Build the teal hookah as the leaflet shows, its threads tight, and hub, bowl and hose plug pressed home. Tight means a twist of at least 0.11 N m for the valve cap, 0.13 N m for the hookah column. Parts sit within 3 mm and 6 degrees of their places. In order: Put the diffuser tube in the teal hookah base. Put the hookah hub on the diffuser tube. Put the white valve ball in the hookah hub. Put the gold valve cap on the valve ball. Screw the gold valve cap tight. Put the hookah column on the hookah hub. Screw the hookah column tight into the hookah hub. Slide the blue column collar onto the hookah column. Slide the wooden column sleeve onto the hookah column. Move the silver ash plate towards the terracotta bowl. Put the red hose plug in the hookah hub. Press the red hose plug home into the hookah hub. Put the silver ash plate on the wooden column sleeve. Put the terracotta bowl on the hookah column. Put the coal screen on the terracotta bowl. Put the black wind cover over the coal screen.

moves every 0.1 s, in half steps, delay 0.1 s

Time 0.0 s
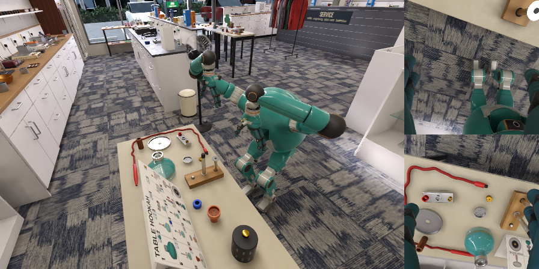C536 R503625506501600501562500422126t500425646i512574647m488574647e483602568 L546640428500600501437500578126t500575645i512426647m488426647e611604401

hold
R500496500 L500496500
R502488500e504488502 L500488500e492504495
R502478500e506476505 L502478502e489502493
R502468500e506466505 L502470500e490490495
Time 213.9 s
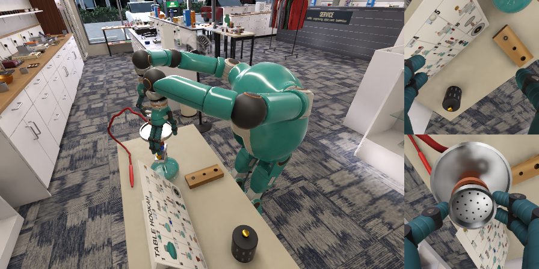C536 R438610445501600500600499502050t500466645i512532646m488533646e456567515 L460613397500600500541500591110t500564645i512437647m488437647e525564362

R500522500
R500520500
R500512500
hold
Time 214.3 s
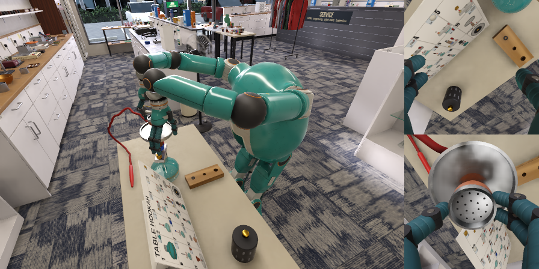C536 R438613445500600500600500502050t500466645i512532646m488533646e455569516 L460613397500600500541500591110t500564645i512437647m488437647e525564362

hold
Rt500510499i500492499m500492499
Rt500503500i500497500m500497500
Rt500499500i500501500m500501500
Rt500498500i500502500m500502500
Rt500497500i500504500m500504500
Rt500496500i500504500m500504500
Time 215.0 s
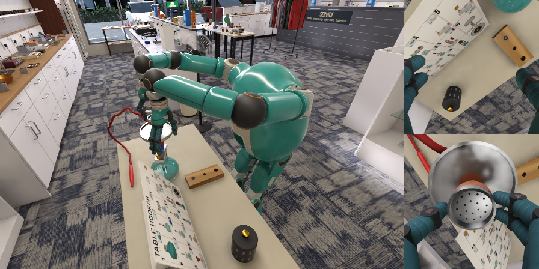C536 R438614445500600500600500502054t500463646i512533646m488535646e455570516 L460613397500600500541500591110t500564645i512437647m488437647e525564362

Rt500491500i500511500m500510500
Rt500493500i500509500m500507500
hold
hold
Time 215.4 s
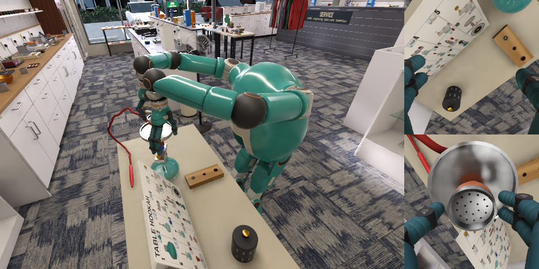C536 R438614445500600500600500502070t500456646i512542646m488543646e455569516 L460613397500600500541500591110t500564645i512437647m488437647e525564362

hold
hold
R502478500 L518514486500500502500
R504458502 L539528470
R523450510500504500500 L561538454500498502500
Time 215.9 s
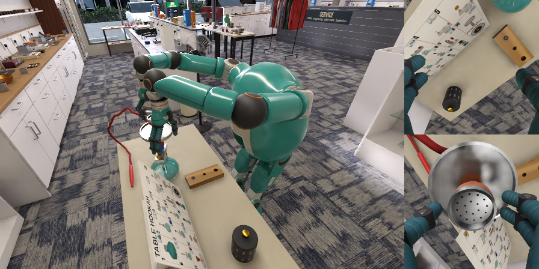C536 R438611445500600500600500502071t500455646i512544646m488543646e456568516 L462615395499600500541500591110t500564645i512437647m488437647e529565357

R544454525500508500500e507470529 L572546447502496504500
R566466539500508500500e507472547 L576552443
R584478547500510498500e506480557 L576550443502498502500
R591490550500512498500e506488555 L576552441502498502500
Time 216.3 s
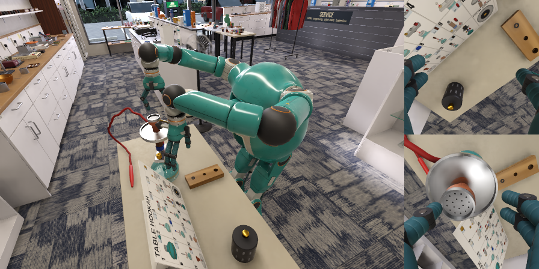C536 R448602451499600500600501497071t500455646i512544646m488543646e457562525 L478625384497600501540501592110t500564645i512437647m488437647e546569344

R594496548500512498500e509488551 L577552439
R592498544500512498500e512484543 L576550441500498502500
R586504541500512498500 L578554442500498502500
R569502531500510498500 L576552441502498502500
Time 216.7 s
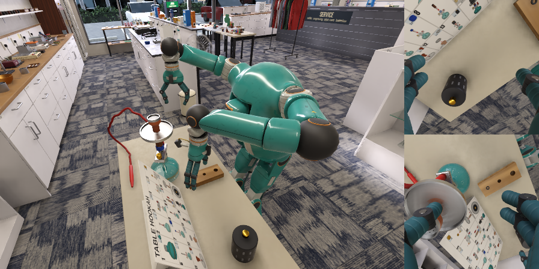C536 R468602461500600499599500488071t500455646i512544646m488543646e459559535 L495636372495600501538501592110t500564645i512437647m488437647e566572337

R550502521500508498500 L575552439502498502500
R527504511 L575552439
L577552439500498500500
L577552439500498500500
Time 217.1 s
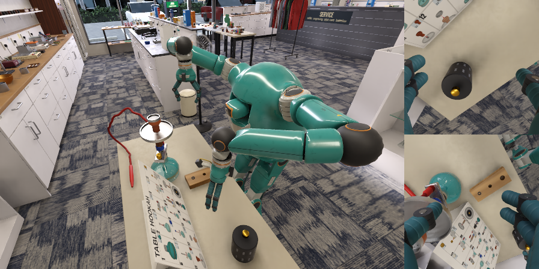C536 R477602465500600499599500483071t500455646i512544646m488543646e460559537 L511647359493600502537500593110t500564645i512437647m488437647e586572335

L575550439500498502500
L572550441
L568548445
R500500500 L555538455
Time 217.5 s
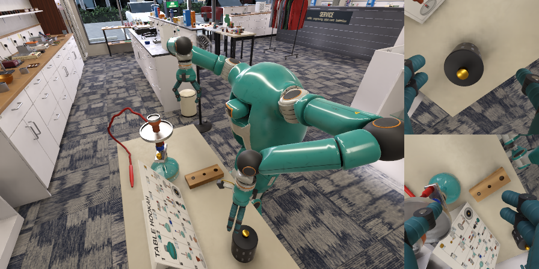C536 R477602465500600499599500483071t500455646i512544646m488543646e460559537 L527658347492600502536501593110t500564645i512437647m488437647e601570338

L537528470502498500500
L520516484
L507504495500500500500
hold
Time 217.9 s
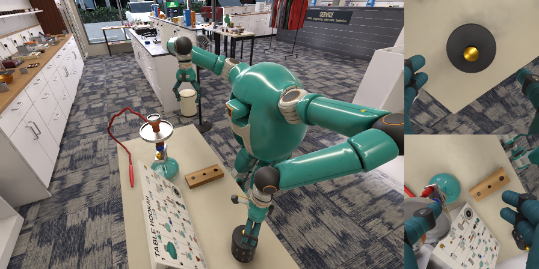C536 R477602465500600499599500483071t500455646i512544646m488543646e460559537 L534663341492600503535500594110t500564645i512437647m488437647e604569339

hold
hold
hold
L494524501
L489548505
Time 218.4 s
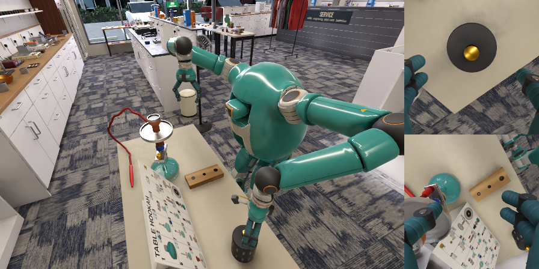C536 R477602465500600499599500483071t500455646i512544646m488543646e460559537 L534663341491600503535500594110t500564645i512437647m488437647e603570339

L489566505
L487572505
L490568503e461530486
L494558503
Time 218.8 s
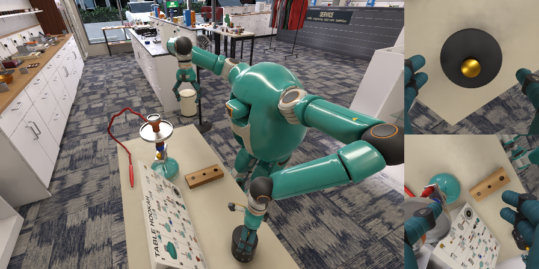C536 R477602465500600499599500483071t500455646i512544646m488543646e460559537 L531678342492600503535500594110t500564645i512437647m488437647e596577335

L496544502
L500532502
L500516500
hold
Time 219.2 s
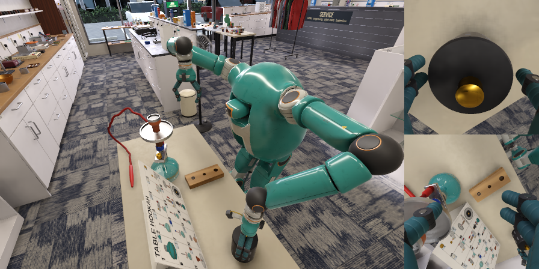C536 R477602465500600499599500483071t500455646i512544646m488543646e460559537 L530686343492600503535500594110t500564645i512437647m488437647e592580334

hold
Lt500493500i500504500m500504500
Lm500505500
Li500504500m500505500
Li500505500m500505500
Lm500505500
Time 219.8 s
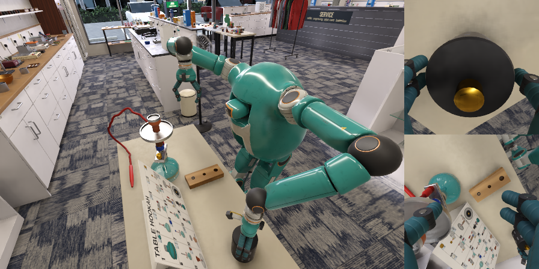C536 R477602465500600499599500483071t500455646i512544646m488543646e460559537 L531686343492600503535500594096t500557645i512443647m488444646e592580334

Lt500499500i500505500m500505500
Lt500498500i500505500m500505500
Lt500497500i500505500m500505500
Lt500497500i500505500m500506500
Lt500497500i500505500m500501500
Lt500496500i500505500m500499500
Lt500500501i500501500m500501500
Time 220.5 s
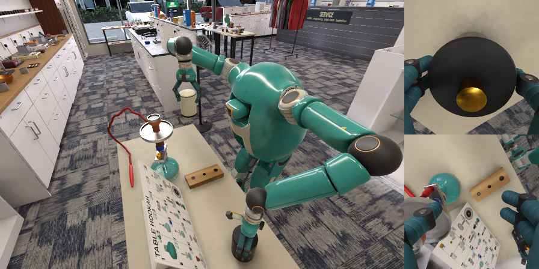C536 R477602465500600499599500483071t500455646i512544646m488543646e460559537 L531686343492600503535500594086t500553646i512450647m488450646e592580334

Lt500492500i500507500m500508500
Lt500482500i500514500m500516500
Lt500475498i500519499m500519499
hold
Lt500475498i500520499m500520499
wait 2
L498480502
L494458503
L476440516500498500500
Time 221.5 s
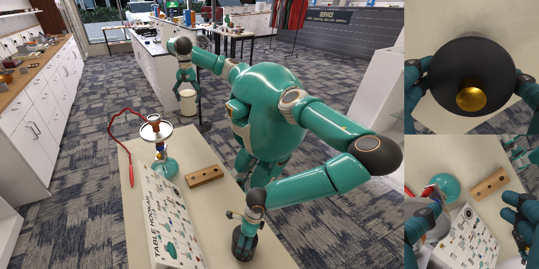C536 R477602465500600499599500483071t500455646i512544646m488543646e460559537 L530684343492600503535500594084t500552645i512451647m488451646e594578335

L459432530
L446428541500496500500
L439426546
L434426552500494500500
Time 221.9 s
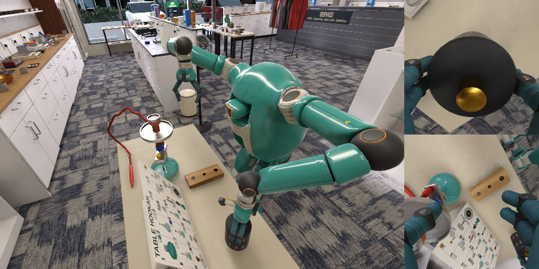C536 R477602465500600499599500483071t500455646i512544646m488543646e460559537 L521669349492600503533500594084t500552645i512451647m488451646e590576335

L434428552500494502500e446490500
L434428554500494502500
L436428554502494500500
L436432556502494500500
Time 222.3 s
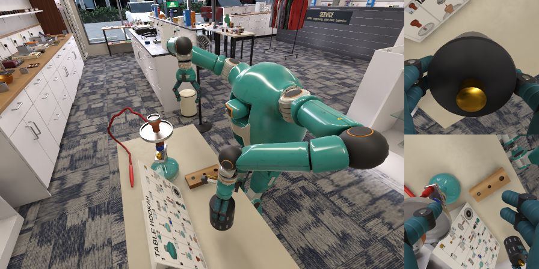C536 R477602465500600500599500483071t500455646i512544646m488543646e460559537 L507654360491600502529501596084t500552645i512451647m488451646e578574335

L436432556500492500500
L436430558500492500500
L436430558500492500500
L438432558500492500500
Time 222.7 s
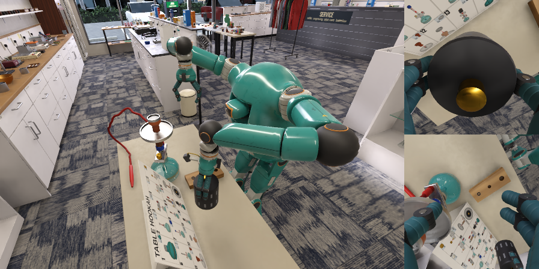C536 R477602465500600500599500483071t500455646i512544646m488543646e460559537 L493639372491600502524500597084t500552645i512451647m488451646e562572338

L438434558502492500500e425476530
L438432560502490502500e426472537
L438432560500490502500e427472541
L439432562500490500500e429472547
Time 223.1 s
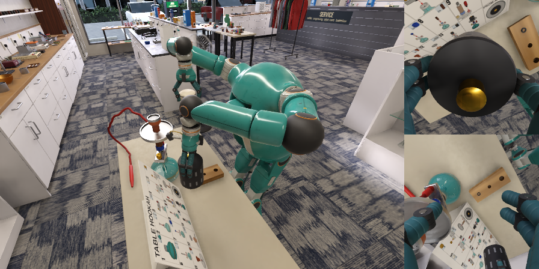C536 R477602465500600500599500483071t500455646i512544646m488543646e460559537 L480625384491600501517500599084t500552645i512451647m488451646e546567345

L439436562500490500500e428472553
L439434562500488500500e432470559
L439436562500488500500e437470564
L441432564502488502500
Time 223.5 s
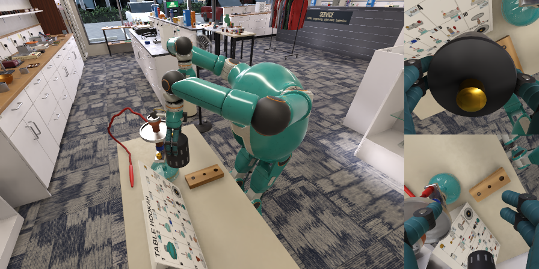C536 R477602465500600500599500483071t500455646i512544646m488543646e460559537 L466611397492600501509500600084t500552645i512451647m488451646e531560358

L441436564500488502500
L443438565500486500500
L443436567500486500500
L445440565500486500500
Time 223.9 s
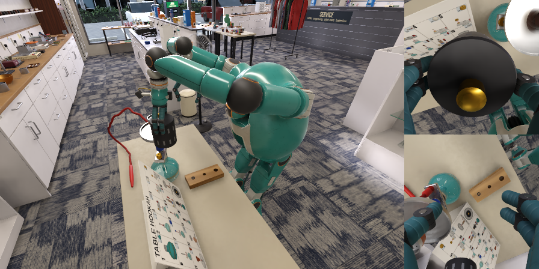C536 R477602465500600500599500483071t500455646i512544646m488543646e460559537 L453597411491600500499500600084t500552645i512451647m488451646e519554376

L450446561500488500500
L461458550500490502500
L474470538500492502500
L486486519
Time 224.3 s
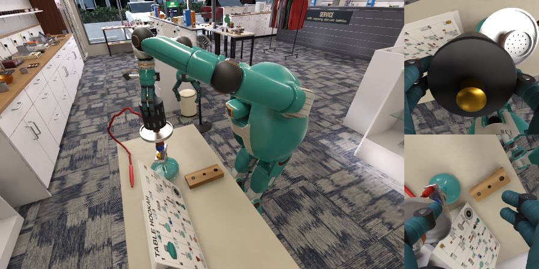C536 R477602465500600499599500483071t500455646i512544646m488543646e460559537 L443586423491600499491500600084t500552645i512451647m488451646e512550394

L496496504500498500500
hold
hold
L496498520
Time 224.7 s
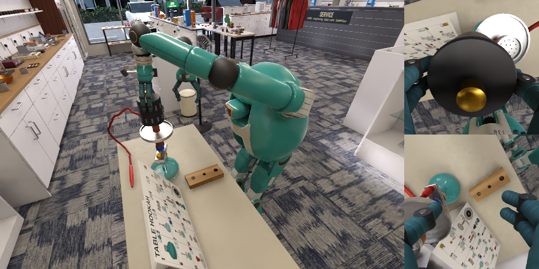C536 R477602465500600499599500483071t500455646i512544646m488543646e460559537 L442585424491600499489500599084t500552645i512451647m488451646e512550396

L490500541
L484504563
L481508572
L485512565
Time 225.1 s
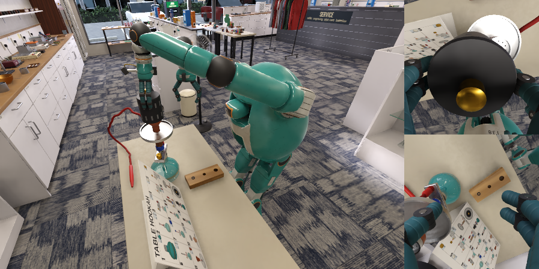C536 R477602465500600499599500483071t500455646i512544646m488543646e460559537 L440586434491600499489500599084t500552645i512451647m488451646e509552408

L489514549
L493516529
L496522516
L497534506
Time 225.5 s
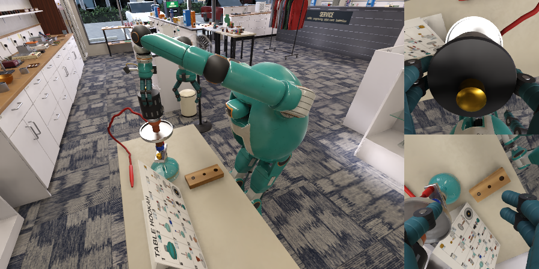C536 R477602465500600499599500483071t500455646i512544646m488543646e460559537 L437589443491600499489500599084t500552645i512451647m488451646e508554415

L498548502
L498562500
L498570500
L500564500
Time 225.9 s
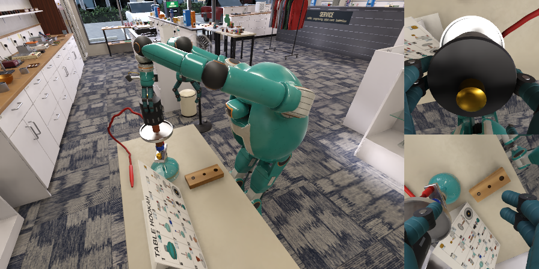C536 R477602465500600499599500483071t500455646i512544646m488543646e460559537 L437601444491600499489500599084t500552645i512451647m488451646e506559409

L500550500
L500528500
hold
hold
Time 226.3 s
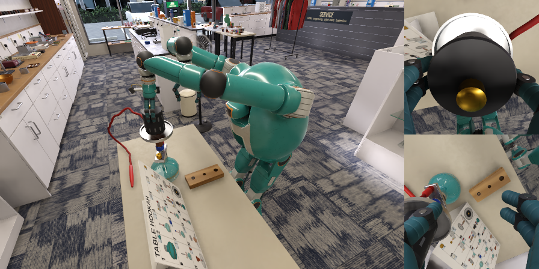C536 R477602465500600499599500483071t500455646i512544646m488543646e460559537 L437610444491600499489500599084t500552645i512451647m488451646e505562406

hold
L502504500498500500500
L504510500
L504512500
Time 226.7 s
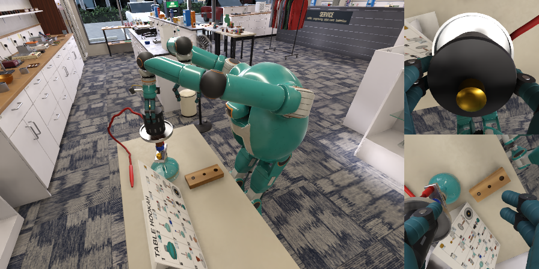C536 R477602465500600499599500483071t500455646i512544646m488543646e460559537 L437611444491600498489501599084t500552645i512451647m488451646e505563406

L500512498
hold
L500504500
hold
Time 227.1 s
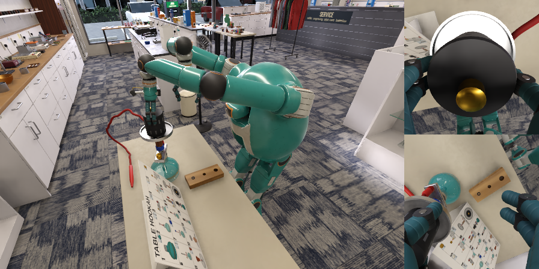C536 R477602465500600499599500483071t500455646i512544646m488543646e460559537 L437613444491600498489501599084t500552645i512451647m488451646e505563405

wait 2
Lt500481499i500515499m500515499
Lt500494500i500505500m500505500
Lt500501500i500499500m500499500
Lt500502500i500498500m500498500
Lt500503500i500497500m500497500
Lt500504500i500496500m500496500
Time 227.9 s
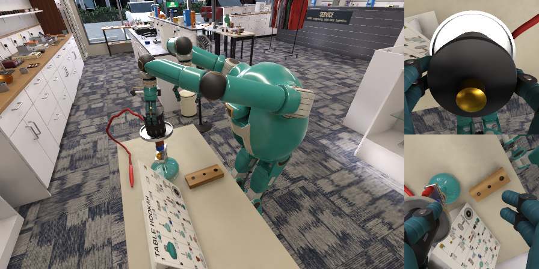C536 R477602465500600499599500483071t500455646i512544646m488543646e460559537 L438613444491600498489501599089t500555645i512449647m488449646e505563405

Lt500509500i500490500m500490500
Lt500507500
Lt500504500m500494500
hold
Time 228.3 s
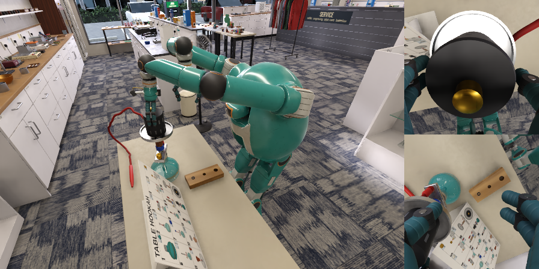C536 R477602465500600499599500483071t500455646i512544646m488543646e460559537 L438613444491600498489501599105t500562645i512440647m488440646e505563405

hold
hold
hold
hold
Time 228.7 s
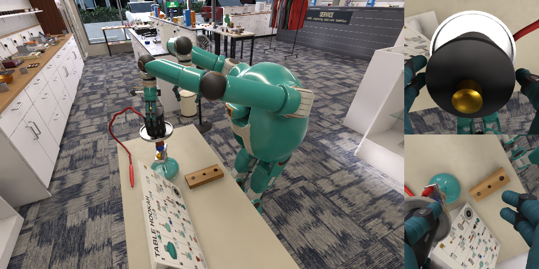C536 R477602465500600499599500483071t500455646i512544646m488543646e460559537 L438613444491600498489501599106t500562645i512439647m488439646e505563405

hold
hold
L502482500
L504464500
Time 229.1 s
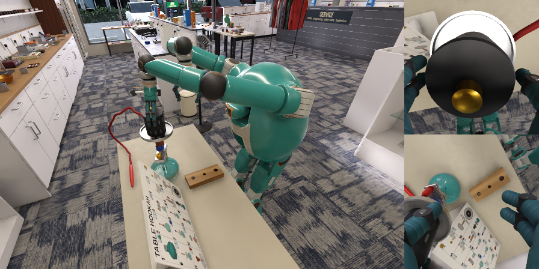C536 R477602465500600499599500483071t500455646i512544646m488543646e460559537 L438613444491600498489501599106t500562645i512439647m488439646e505563405

L506446503
L508440499
L515438487500500498500
L523444468
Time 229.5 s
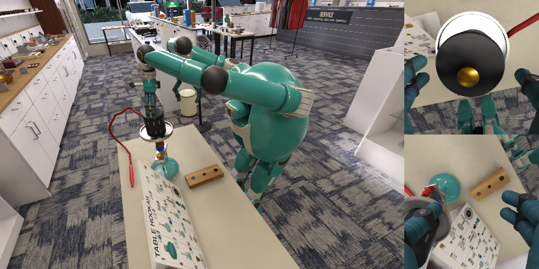C536 R477602465500600499599500483071t500455646i512544646m488543646e460559537 L439601444491600498489501599106t500562645i512439647m488439646e507557406

L538454448500500498500
L547462430
L553472419500500496500
L555478417e541482412
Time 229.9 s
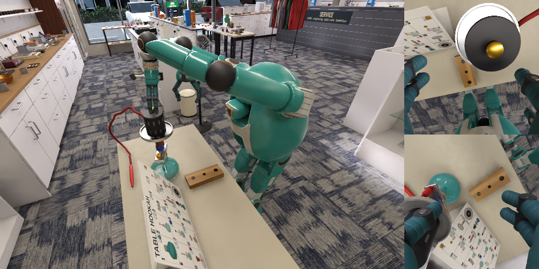C536 R477602465500600499599500483071t500455646i512544646m488543646e460559537 L448591432492600498489501599106t500562645i512439647m488439646e513552390

L554482419e547484414
L553486419500500498500
L550490421
L548490426
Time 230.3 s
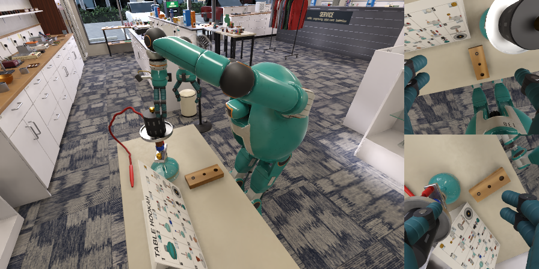C536 R477602465500600499599500483071t500455646i512544646m488543646e460559537 L459588414494600499489501599106t500562645i512439647m488439646e523550373

L538494442500500498500
L526498458
L514498479
hold
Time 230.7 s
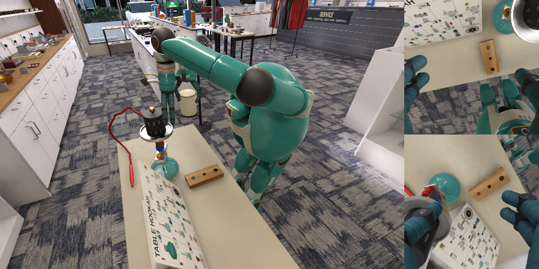C536 R477602465500600499599500483071t500455646i512544646m488543646e460559537 L467587403495600499489501599106t500562645i512439647m488439646e530550365

L500500500
hold
hold
hold
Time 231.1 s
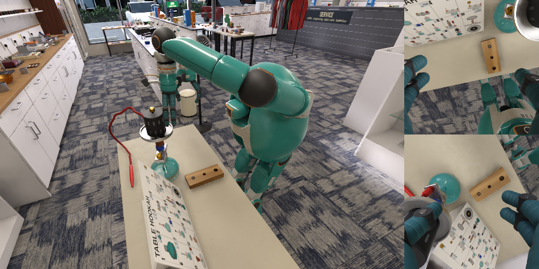C536 R477602465500600499599500483071t500455646i512544646m488543646e460559537 L467587403495600499489501599106t500562645i512439647m488439646e530550365

hold
hold
hold
hold
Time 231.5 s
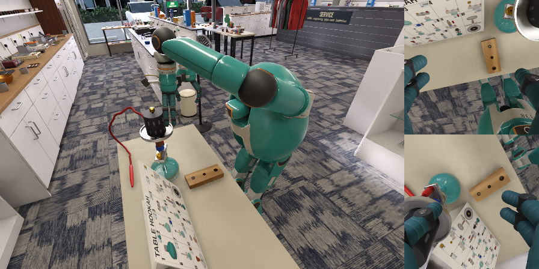C536 R477602465500600499599500483071t500455646i512544646m488543646e460559537 L467587403495600499489501599106t500562645i512439647m488439646e530550365

done
